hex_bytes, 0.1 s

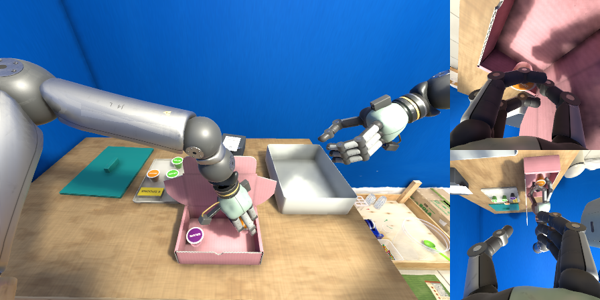R 260 250 370, -82 57 1, 0 1 -100, 42, tips 0 -31 145, 23 29 147, 0 29 147, -23 29 147. L 50 467 303, 29 96 5, -51 11 85, 41, tips 0 25 144, 23 18 116, 0 -35 148, -23 19 115. Base. Camera 556, 0 59 81, 100 0 0

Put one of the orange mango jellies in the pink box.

8027FC801800800800AA480080080080080080080080080080080080082B812896800800800C9C800800800800800800800800800800800800800800800
